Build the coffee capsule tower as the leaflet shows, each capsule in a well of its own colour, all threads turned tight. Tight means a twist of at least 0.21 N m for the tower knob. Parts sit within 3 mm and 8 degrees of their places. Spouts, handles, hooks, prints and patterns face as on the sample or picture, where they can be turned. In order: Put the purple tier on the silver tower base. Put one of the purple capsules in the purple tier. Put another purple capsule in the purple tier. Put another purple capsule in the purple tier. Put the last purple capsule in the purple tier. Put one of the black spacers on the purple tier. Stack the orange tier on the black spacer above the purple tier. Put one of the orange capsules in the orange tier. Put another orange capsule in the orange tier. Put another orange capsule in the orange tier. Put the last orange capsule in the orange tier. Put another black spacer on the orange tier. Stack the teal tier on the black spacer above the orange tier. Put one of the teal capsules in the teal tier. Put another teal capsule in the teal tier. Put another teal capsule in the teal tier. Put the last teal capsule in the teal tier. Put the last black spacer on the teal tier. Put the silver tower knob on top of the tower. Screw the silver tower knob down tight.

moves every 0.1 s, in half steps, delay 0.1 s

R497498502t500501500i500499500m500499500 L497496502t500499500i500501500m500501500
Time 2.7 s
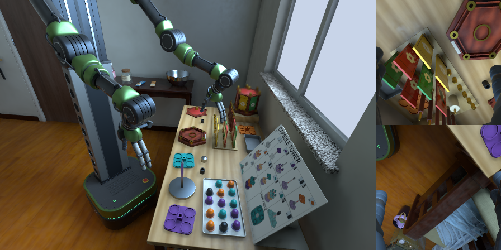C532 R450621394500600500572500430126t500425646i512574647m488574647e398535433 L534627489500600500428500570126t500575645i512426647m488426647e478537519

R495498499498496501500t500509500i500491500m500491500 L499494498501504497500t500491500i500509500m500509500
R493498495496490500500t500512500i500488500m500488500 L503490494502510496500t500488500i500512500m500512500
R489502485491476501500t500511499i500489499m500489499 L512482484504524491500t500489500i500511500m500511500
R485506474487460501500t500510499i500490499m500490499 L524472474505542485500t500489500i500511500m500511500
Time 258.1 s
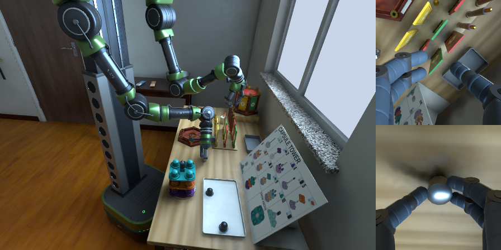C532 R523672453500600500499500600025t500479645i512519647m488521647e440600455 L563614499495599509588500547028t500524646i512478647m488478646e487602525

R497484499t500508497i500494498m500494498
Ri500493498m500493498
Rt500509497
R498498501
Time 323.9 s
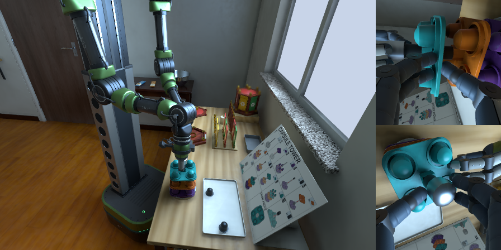C532 R495635404504591542508458590031t500478646i512526647m488527647e419573439 L496651420499514401500599514004t500510645i512490646m488488646e465575536

Rt500502499i500497499m500498499
R499498503t500508497i500491498m500493498
Rt500513494i500487496m500488497
Rt500515494i500486496m500487497
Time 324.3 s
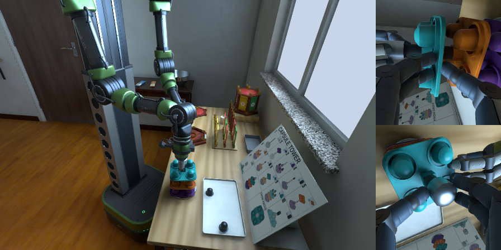C532 R495635404504591542508458591028t500481645i512525647m488526646e419573439 L496651420499514401500599514004t500510645i512490646m488488646e465575536

R498498501500512500500t500515494
R496500501500534500500
R493500504502566499500
R491502505502598499500i500487496
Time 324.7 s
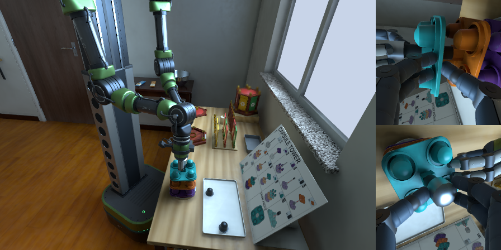C532 R495635404506591541514458590025t500482645i512524646m488525646e418574439 L496651420499514401500599514004t500510645i512490646m488488646e465575536

R492502507502622499500
R492502507500634500500
R492502509500640500500
R495502510500642500500
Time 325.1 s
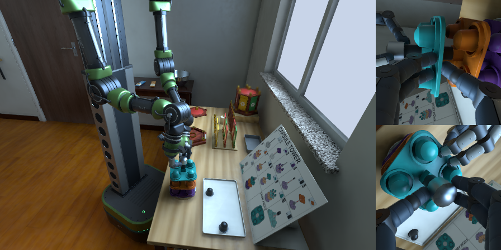C532 R494635405530591530562458566025t500482644i512524646m488525646e414574442 L495651420499514401500599514003t500510645i512490646m488488645e465575536

R497502509502642499500
R499502509502642499500
R502500508502642499500
R504500507500642500500
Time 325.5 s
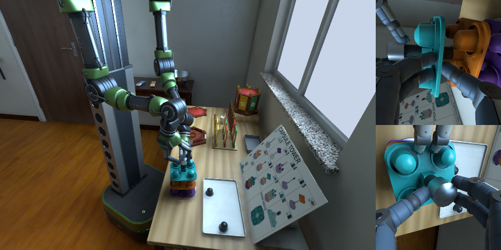C532 R494635406543590500590457501025t500482644i512524646m488524646e409575445 L496651420499514401500599514003t500510645i512490646m488488645e465575535

R506502506500644500500
R506502504501644497500
R507502502501644497500
R506502500501644497500
